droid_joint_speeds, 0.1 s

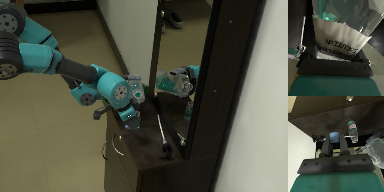R joints -9 84 48 -35 31 21, 893 -71 92, 40 8 -91, -20 98 0, 22. L joints -6 91 52 1 -51 -85, 932 82 110, 100 -9 0, 4 44 90, 84. Camera 643 -1311 1254, 17 75 -63, 98 -16 8

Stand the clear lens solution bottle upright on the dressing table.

[0.00, 0.00, 0.00, 0.00, 0.00, 0.00, 0.83, -0.02, -0.08, 0.02, 0.24, -0.01, 0.53, 0.17]
